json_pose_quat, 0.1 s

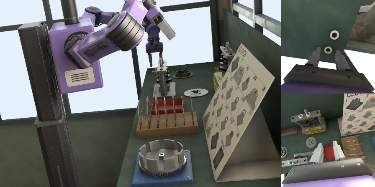R 404 -214 1125, 52 -14 -85, -26 -97 0, 34. L 468 473 855, 0 0 -100, -97 26 0, 48. Base. Camera 84 -1526 1341, 13 94 -30, 98 -17 -13
{"right": {"position": [0.404, -0.214, 1.125], "rotation": [0.035, 0.952, -0.127, 0.276], "gripper": 0.034}, "left": {"position": [0.468, 0.473, 0.855], "rotation": [0.002, 0.610, -0.792, -0.001], "gripper": 0.048}, "base": [0.000, 0.000, 0.000]}

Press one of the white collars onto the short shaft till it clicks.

{"right": {"position": [0.403, -0.214, 1.125], "rotation": [0.035, 0.952, -0.128, 0.276]}, "left": {"rotation": [0.001, 0.610, -0.792, -0.001]}}
